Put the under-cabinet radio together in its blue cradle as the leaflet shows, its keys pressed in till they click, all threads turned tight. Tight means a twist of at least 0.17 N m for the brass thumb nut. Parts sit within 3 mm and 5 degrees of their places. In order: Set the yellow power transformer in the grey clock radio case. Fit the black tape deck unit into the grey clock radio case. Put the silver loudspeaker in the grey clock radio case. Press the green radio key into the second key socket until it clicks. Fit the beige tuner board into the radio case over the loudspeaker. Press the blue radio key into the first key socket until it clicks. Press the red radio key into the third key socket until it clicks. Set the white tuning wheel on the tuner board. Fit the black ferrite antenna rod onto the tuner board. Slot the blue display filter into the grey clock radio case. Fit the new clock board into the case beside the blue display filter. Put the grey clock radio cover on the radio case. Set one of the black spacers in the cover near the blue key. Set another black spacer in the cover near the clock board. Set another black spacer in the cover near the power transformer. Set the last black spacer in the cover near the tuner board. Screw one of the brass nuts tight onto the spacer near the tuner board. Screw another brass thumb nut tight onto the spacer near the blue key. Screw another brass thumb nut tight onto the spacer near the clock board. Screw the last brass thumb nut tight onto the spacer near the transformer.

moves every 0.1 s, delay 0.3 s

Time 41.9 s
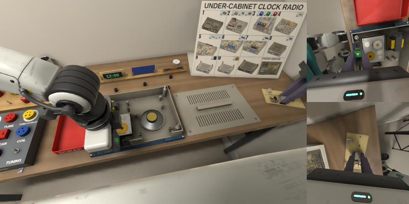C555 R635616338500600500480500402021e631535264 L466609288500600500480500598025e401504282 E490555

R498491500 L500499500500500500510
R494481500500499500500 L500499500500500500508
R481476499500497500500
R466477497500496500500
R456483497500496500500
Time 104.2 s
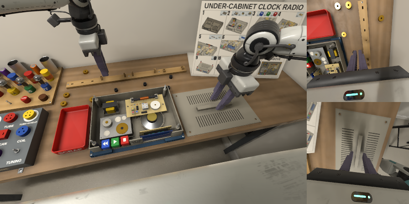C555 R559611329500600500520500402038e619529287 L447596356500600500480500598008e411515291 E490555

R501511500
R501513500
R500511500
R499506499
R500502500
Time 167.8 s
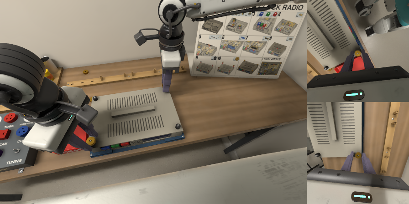C555 R508599341500600500496500600033e574510313 L450599286500600500486500401022e387496265 E490555

hold
hold
R500500501500478500500 L500500499500522500500
R500500500500456500500 L500500499500544500500
R500500500500449500500 L500500499500551500500
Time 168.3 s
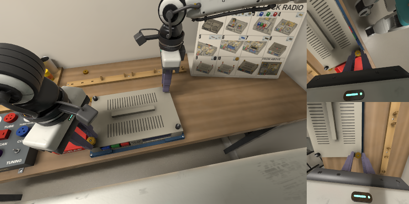C555 R508599341500600500496500600031e574510313 L450599286500600500486500401022e387496265 E490555

R500500500500449500500e501505501 L500500499500552500500e497507501
R500500500500449500500 L500500499500552500500
R500500499500449500500 L500500499500552500500
R500500500500449500500 L500500499500552500500
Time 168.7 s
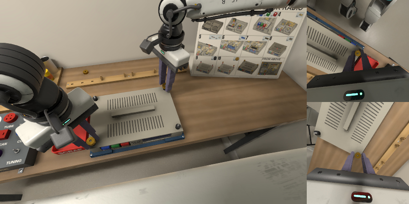C555 R508599341500600500431500573031e575512314 L450599286500600500424500435022e385500265 E490555

R500500500500449500500 L500500499500551500500e498505501
R500500500500449500500 L500500499500551500500
R500500500500449500500 L500500499500552500500
R500500500500449500500 L500500499500552500500
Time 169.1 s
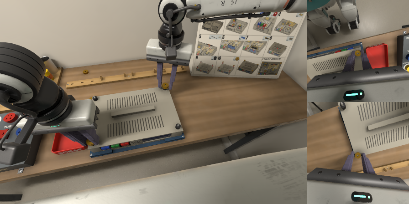C555 R508599341500600500400500503031e576516314 L450599286500600500400500508022e383503266 E490555

R500499500500448500500e502502500 L500500499500552500500e499504501
R500500499500448500500 L499500499500552500500
R500500499500449500500 L499500499500551500500
R500500500500449500500 L499500499500551500500
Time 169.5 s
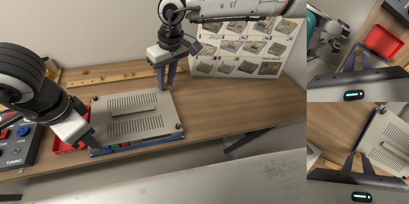C555 R508599341500600500421500439031e576518315 L450599286500600500428500570022e382506266 E490555

R500500500500449501500 L499500499500551500500e499504500
R500500499500449500500 L499500499500551500500
R500500500500449500500e501502500 L499500499500552500500
R499500500500449500500 L499500500500552500500
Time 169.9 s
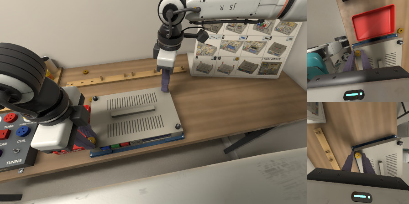C555 R508599341500600500497500400031e577521315 L450599286500600500508500600022e381509267 E490555

R500500500500449500500 L499499500500551500500e499503500
R500500500500449500500 L499499500500551500500
R500500500500449500500 L499499500500551500500
R500500500500449500500 L500499500500551500500e498504500
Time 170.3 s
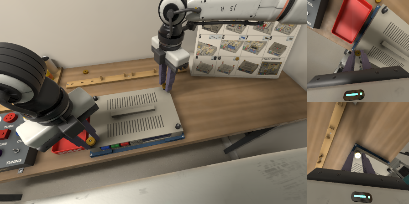C555 R508599341500600500569500427031e578522315 L450599286500600500577500564022e380511267 E490555

R500500500500448500500 L500499500500552500500
R500500500500448500500e499500500 L500499500500552500500e498503500
R500500500500449500500 L500499500500551500500
R500499500500449500500 L500499500500551500500
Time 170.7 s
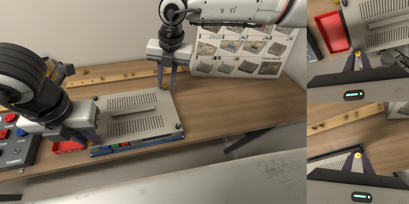C555 R508599341500600500600500498031e578524316 L450599286500600500600500491022e380513268 E490555

R500500500500453500500 L500499500500548500500e500502500
R500500500500471500500 L500499500500530500500
R500500500500490500500
hold
